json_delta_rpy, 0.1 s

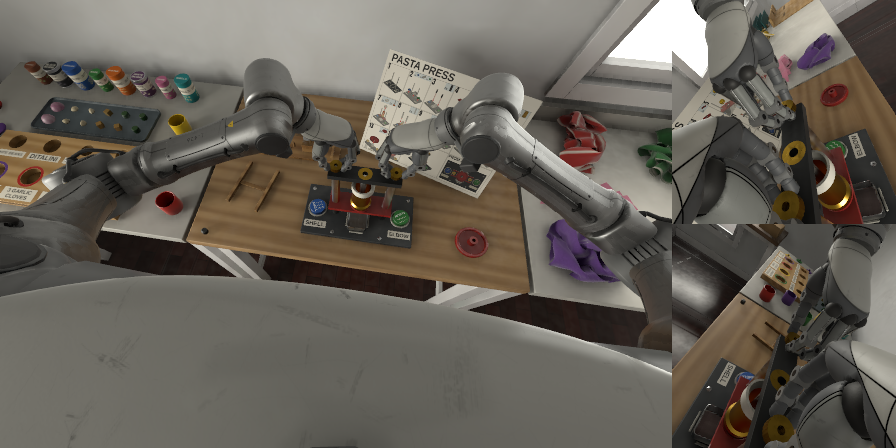R 495 -74 1051, 0 -1 -100, 17 99 -1, 20, tips 16 34 134, 26 70 135, 6 70 135, -11 45 61. L 494 69 1050, 1 2 -100, -34 94 1, 20, tips 16 -33 134, 26 -69 135, 7 -70 135, -11 -45 61. Base. Head 9 66. Camera 114 9 1581, 40 6 -91, 15 -99 0

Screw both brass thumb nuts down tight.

{"right": {"position": {"x": 0.4, "y": 0.4, "z": 0.1}, "rotation": {"roll": 0.0, "pitch": 0.0, "yaw": -12.0}, "grip": 0.05, "thumb": {"thumb_x": -0.1, "thumb_y": -1.3, "thumb_z": 0.2}, "ring": {"ring_x": 0.0, "ring_y": 1.1, "ring_z": -0.6}}, "left": {"position": {"x": 0.4, "y": 0.5, "z": -0.2}, "rotation": {"roll": 0.0, "pitch": -0.1, "yaw": -11.9}, "grip": 0.05}}
